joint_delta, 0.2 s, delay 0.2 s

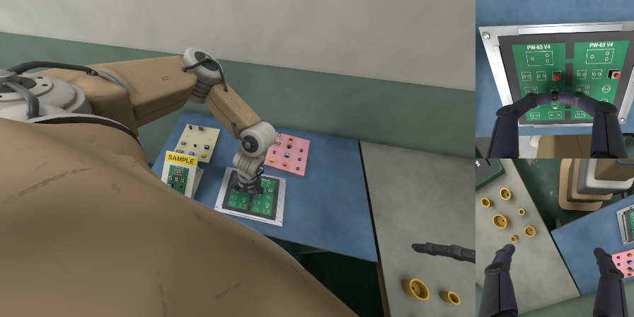R joints 129 42 -124 128 -68 18 81, 315 -290 277, 0 0 -100, 0 100 0, 126, tips 0 -74 146, 0 74 147. L joints 72 19 -114 107 -66 -26 -66, 262 166 26, 0 0 -100, 46 -89 0, 6, tips 0 12 129, 0 -11 130. Torso joints 598. Base. Head 40 59. Camera 69 43 652, 39 33 -86, 64 -77 0

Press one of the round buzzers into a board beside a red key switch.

Rt500500500i500500500 L497501498494505500488494t500484489i500524482 E499500
